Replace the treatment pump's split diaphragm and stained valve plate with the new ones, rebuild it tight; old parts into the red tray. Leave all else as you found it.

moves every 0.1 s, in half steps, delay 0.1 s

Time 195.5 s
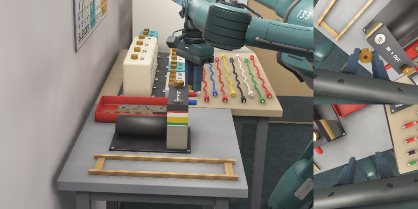C521 R543611642499600500520501598043e578561709 L524612581500600500452500588027e535555506

R517506519 L468522508500512502500
L488532503502508500500
R500500500 L498524500
hold
hold
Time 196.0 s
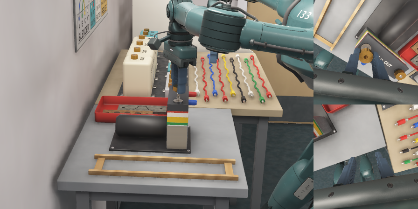C521 R547612647499600500519500598043e586563712 L517616583500600500462500592027e533558509

hold
L500502500
L500504500
L500508500
L500512500
L500514500
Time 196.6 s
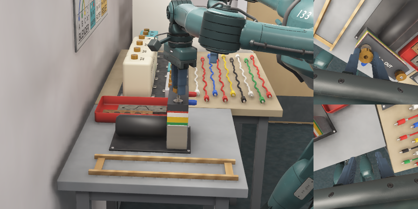C521 R547612647500600500519500598043e586563712 L517617583500600500462500592027e533558509

L500514500
hold
hold
hold
L500506498
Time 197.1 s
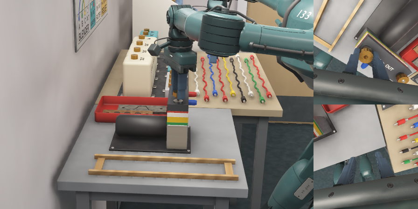C521 R547612647500600500519500598043e586563712 L517619583500600501462500592027e533560509

L500512498498508500500
L500510498498544500500
L498504498498582502500
L498502498500600502500
L498502498500602500500
